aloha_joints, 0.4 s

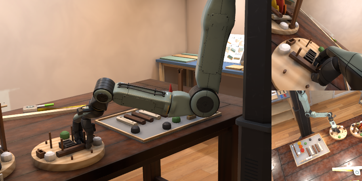R joints -43 2 103 -28 -78 48, 497 273 964, 3 0 -100, 100 -10 3, 27, tips 20 33 148, 31 80 149, 8 80 149, -14 47 75. Torso joints 831. Base. Camera -618 1059 1504, 70 -67 -25, -70 -71 -5
[-0.746, 0.030, 1.794, -0.493, -1.357, 0.833, 0.24, 0.020, 0.033, 0.148, 0.031, 0.080, 0.149, 0.008, 0.080, 0.149, -0.014, 0.047, 0.075, 0.831, 0.000, 0.000, 0.000]

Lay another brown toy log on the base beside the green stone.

[-0.714, 0.029, 1.890, -0.471, -1.426, 0.761, 0.27, 0.020, 0.031, 0.149, 0.031, 0.081, 0.149, 0.008, 0.082, 0.149, -0.014, 0.049, 0.080, 0.832, 0.000, 0.000, 0.000]
